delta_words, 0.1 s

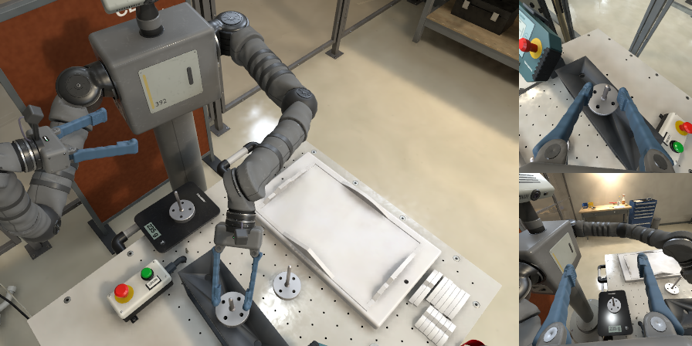R -311 619 579, 73 29 62, 67 -9 -74, 124. L -61 836 286, -11 62 -77, -99 0 14, 50. Camera 1937, 0 80 60, 100 0 0

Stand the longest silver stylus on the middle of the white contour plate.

L up 1 tipaway 0 open 14
